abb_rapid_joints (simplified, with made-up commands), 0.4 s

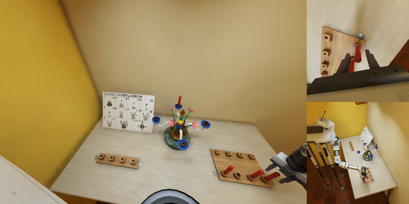R joints 86 88 -97 73 -89 83 -149, 644 -469 879, 0 0 -100, -69 -72 0, 45. Torso joints 680. Base. Camera 250 32 1484, 73 29 -62, 37 -93 0
MoveAbsJ [85.7,88.5,-97.0,73.0,-89.4,82.6,-148.9], v10, fine, tool0;
g_MoveTo 44.9;
Set_torso [679.9];
Set_base [0.0,0.0,0.0];

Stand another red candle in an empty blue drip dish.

g_MoveTo 0.0;
